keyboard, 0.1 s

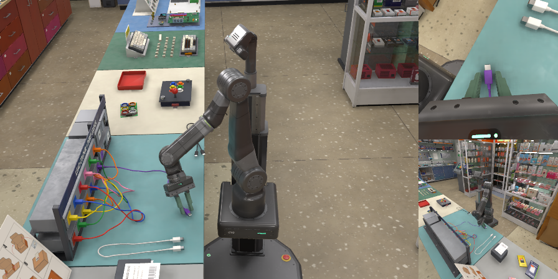R -126 1211 1366, 27 86 -43, -85 0 -53, 28. Base. Camera 1228, -2 54 84, 100 3 0

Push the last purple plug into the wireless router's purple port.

> d1 r1 x28
